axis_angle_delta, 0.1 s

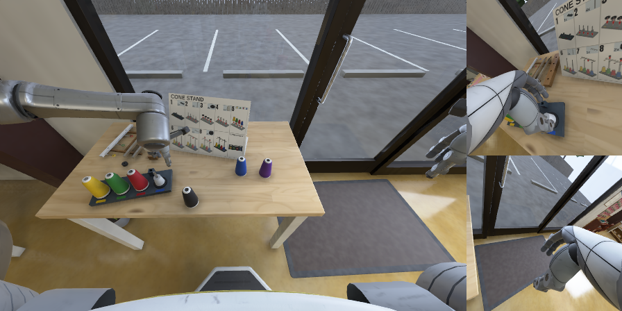R 364 -498 343, -1 0 -100, 64 -77 0, 60, tips 12 12 134, 26 89 136, 7 89 135, -11 43 71. L 536 259 180, 0 1 -100, -74 -67 -1, 50, tips 13 -18 134, 26 -83 135, 7 -84 136, -11 -44 71. Base. Camera 133 -2 639, 67 -1 -74, -2 -100 0

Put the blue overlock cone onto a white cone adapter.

right position: 0.0 0.0 0.0; rotation: 0.99 0.03 0.12 0.1; gripper: 6.1; thumb: 0.0 0.1 0.0; index: 0.0 0.0 0.0; middle: 0.0 0.0 0.0; ring: 0.0 0.0 0.0
left position: 1.0 -5.2 -0.1; rotation: -0.41 0.07 -0.91 1.1; gripper: 4.9; thumb: 0.0 0.0 0.0; index: 0.0 0.0 0.0; ring: 0.0 0.0 -0.1
base: 0.0 0.0 0.0
